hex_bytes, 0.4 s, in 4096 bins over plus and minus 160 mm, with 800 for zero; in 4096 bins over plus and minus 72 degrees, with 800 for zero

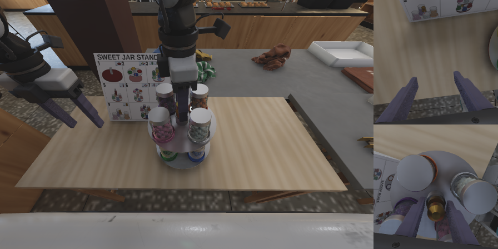R -15 271 258, 0 100 0, 18 0 -98, 45. L -315 305 238, 0 100 0, 100 0 0, 76. Base. Head 0 53. Camera 494, 0 80 60, 100 0 0

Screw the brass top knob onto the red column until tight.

8048047FE7FE8024A7A6D800800800800800800688800800800800800
